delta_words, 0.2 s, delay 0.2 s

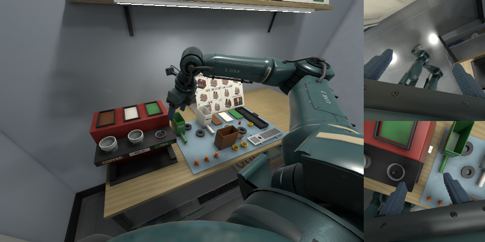R -20 280 414, -23 95 21, 59 -3 81, 67. L -505 179 -52, 1 100 1, 27 -1 96, 110. Base. Head -34 38. Camera 529, 0 62 79, 100 0 0

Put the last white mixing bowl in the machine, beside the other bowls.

R right 91 down 19 away 43 tipnear 1 ccw 18 tipright 3 L tipaway 0 B500500500 E501500
